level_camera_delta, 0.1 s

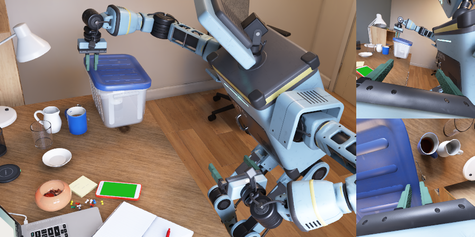R -334 767 1536, -9 99 -4, -92 -10 -38, 22. L 190 778 939, -37 0 93, 93 0 37, 110. Camera 1756, 2 55 83, 100 -4 0

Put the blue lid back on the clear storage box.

R496511498502500495478 L500500500
